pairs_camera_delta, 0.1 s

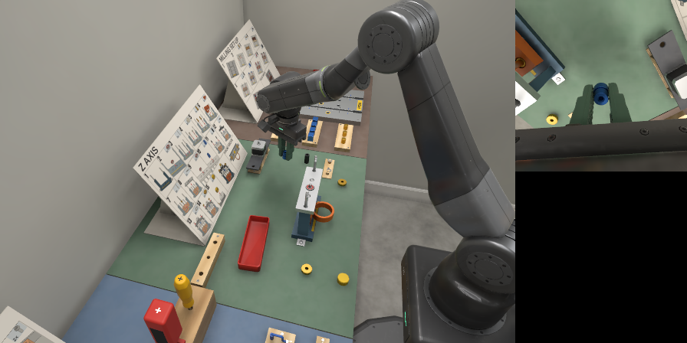R 86 -54 1068, 2 74 68, -70 -47 54, 18. Base. Camera 811, -2 -74 -67

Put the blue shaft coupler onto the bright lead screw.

position x=+4 y=+14 z=-50 rotation rx=-0.3 ry=+0.0 rz=+0.0 grip=-18 | base forward=+0 left=+0 turn_left=+0.0
